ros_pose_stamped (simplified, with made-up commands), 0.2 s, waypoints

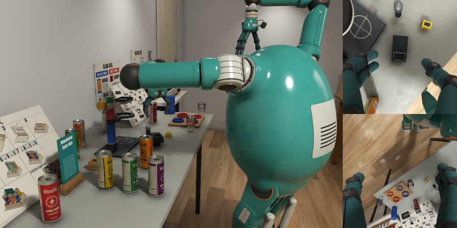R 243 -183 462, 0 0 -100, 0 100 0, 126, tips 0 -75 146, 12 74 147, -12 74 147. L 494 180 171, 24 -10 -97, -38 -93 0, 77, tips 0 48 145, 12 -46 147, -12 -47 147. Base. Camera -602 1010 523, 74 -62 -25, -64 -77 0
right_pose: {position: {x: 0.2430, y: -0.1827, z: 0.4615}, orientation: {x: 0.000, y: 1.000, z: -0.002, w: 0.002}}
right_gripper: {position: 0.1261}
right_thumb: {thumb_x: 0.0000, thumb_y: -0.0749, thumb_z: 0.1456}
right_index: {index_x: 0.0115, index_y: 0.0736, index_z: 0.1467}
right_middle: {middle_x: -0.0115, middle_y: 0.0736, middle_z: 0.1467}
left_pose: {position: {x: 0.4939, y: 0.1804, z: 0.1711}, orientation: {x: 0.973, y: -0.189, z: 0.127, w: 0.027}}
left_gripper: {position: 0.0775}
left_thumb: {thumb_x: 0.0000, thumb_y: 0.0480, thumb_z: 0.1452}
left_index: {index_x: 0.0115, index_y: -0.0465, index_z: 0.1468}
left_middle: {middle_x: -0.0115, middle_y: -0.0466, middle_z: 0.1468}
base: {forward: 0.0000, left: 0.0000, turn_left: 0.000}

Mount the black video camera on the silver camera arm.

right_pose: {position: {x: 0.2430, y: -0.1830, z: 0.4615}, orientation: {x: 0.000, y: 1.000, z: -0.001, w: 0.002}}
left_pose: {position: {x: 0.4966, y: 0.1795, z: 0.1221}, orientation: {x: 0.973, y: -0.190, z: 0.129, w: 0.028}}
left_gripper: {position: 0.0781}
left_thumb: {thumb_x: 0.0000, thumb_y: 0.0483, thumb_z: 0.1452}
left_index: {index_x: 0.0115, index_y: -0.0475, index_z: 0.1467}
left_middle: {middle_x: -0.0115, middle_y: -0.0470, middle_z: 0.1468}
base: {forward: 0.0000, left: -0.0001, turn_left: 0.000}
